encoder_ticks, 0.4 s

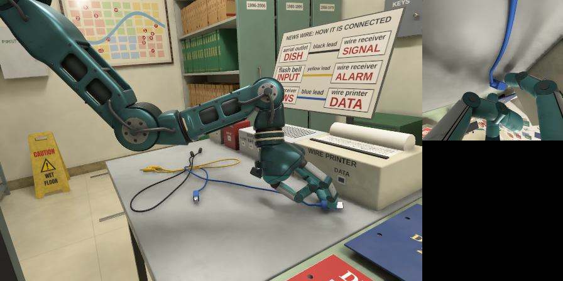R joints 28 29 77 -19 -106 -7, 534 -315 18, 46 -49 -74, 79 -16 60, 36, tips 0 30 106, 25 15 153, -17 10 153. Torso joints 638. Base. Camera 141 -635 298, 43 86 -27, 88 -47 -8
2364,2377,2929,1833,841,1968,36,0,30,106,25,15,153,-17,10,153,638,0,0,2048

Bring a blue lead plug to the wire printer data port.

2364,2376,2922,1834,849,1970,34,0,30,106,21,12,153,-13,8,153,638,0,0,2048
